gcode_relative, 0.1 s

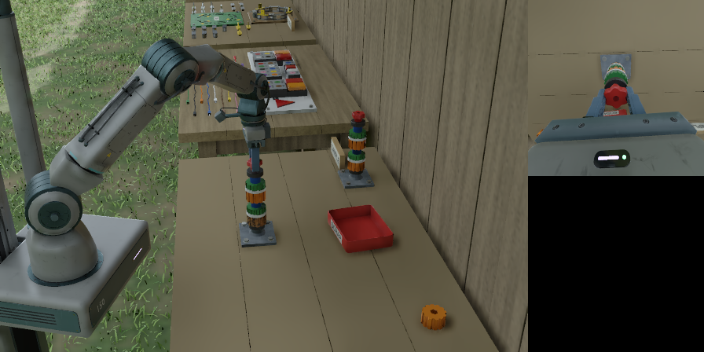R 382 477 234, 0 0 -100, -38 93 0, 37. Base. Camera 787 -1048 1006, -21 86 -46, 97 23 -3

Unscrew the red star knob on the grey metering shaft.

G91 G1 X0.0 Y0.0 Z0.0 A0.0 B0.0 C0.0 S26.9
